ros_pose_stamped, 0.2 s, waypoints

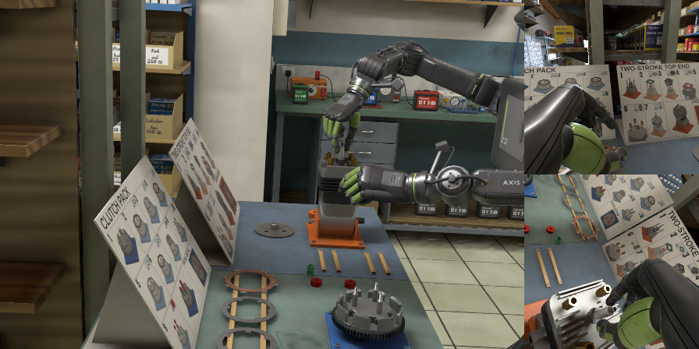R 530 -7 245, 1 -2 -100, 76 65 0, 9, tips 15 30 124, 15 64 125, 7 43 71, -10 40 65, -21 39 59. L 539 304 216, 46 -63 -63, -86 -15 -48, 15, tips 15 -26 124, 15 -68 125, 6 -43 74, -10 -40 66, -21 -39 60. Base. Camera 733 1591 611, 0 -96 -27, -100 -1 5
right_pose: {position: {x: 0.5296, y: -0.0066, z: 0.2455}, orientation: {x: 0.416, y: 0.909, z: -0.005, w: 0.008}}
right_gripper: {position: 0.0089}
right_thumb: {thumb_x: 0.0147, thumb_y: 0.0297, thumb_z: 0.1241}
right_index: {index_x: 0.0153, index_y: 0.0640, index_z: 0.1255}
right_middle: {middle_x: 0.0067, middle_y: 0.0432, middle_z: 0.0714}
right_ring: {ring_x: -0.0097, ring_y: 0.0404, ring_z: 0.0648}
right_little: {little_x: -0.0214, little_y: 0.0390, little_z: 0.0586}
left_pose: {position: {x: 0.5394, y: 0.3036, z: 0.2164}, orientation: {x: 0.627, y: -0.648, z: 0.428, w: 0.057}}
left_gripper: {position: 0.0152}
left_thumb: {thumb_x: 0.0148, thumb_y: -0.0256, thumb_z: 0.1244}
left_index: {index_x: 0.0151, index_y: -0.0682, index_z: 0.1254}
left_middle: {middle_x: 0.0061, middle_y: -0.0433, middle_z: 0.0741}
left_ring: {ring_x: -0.0097, ring_y: -0.0399, ring_z: 0.0657}
left_little: {little_x: -0.0214, little_y: -0.0391, little_z: 0.0597}
base: {forward: 0.0000, left: 0.0000, turn_left: 0.000}

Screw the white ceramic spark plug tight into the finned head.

right_pose: {position: {x: 0.5300, y: -0.0053, z: 0.2448}, orientation: {x: 0.239, y: 0.971, z: -0.001, w: 0.006}}
right_gripper: {position: 0.0092}
right_thumb: {thumb_x: 0.0149, thumb_y: 0.0296, thumb_z: 0.1242}
right_index: {index_x: 0.0147, index_y: 0.0638, index_z: 0.1254}
right_middle: {middle_x: 0.0061, middle_y: 0.0432, middle_z: 0.0734}
right_ring: {ring_x: -0.0098, ring_y: 0.0400, ring_z: 0.0658}
right_little: {little_x: -0.0213, little_y: 0.0389, little_z: 0.0592}
left_pose: {position: {x: 0.5391, y: 0.3048, z: 0.2161}, orientation: {x: 0.627, y: -0.648, z: 0.429, w: 0.056}}
left_gripper: {position: 0.0154}
left_thumb: {thumb_x: 0.0152, thumb_y: -0.0253, thumb_z: 0.1247}
left_index: {index_x: 0.0147, index_y: -0.0686, index_z: 0.1253}
left_middle: {middle_x: 0.0061, middle_y: -0.0432, middle_z: 0.0737}
left_ring: {ring_x: -0.0097, ring_y: -0.0400, ring_z: 0.0657}
left_little: {little_x: -0.0210, little_y: -0.0392, little_z: 0.0591}
base: {forward: -0.0002, left: 0.0000, turn_left: 0.000}
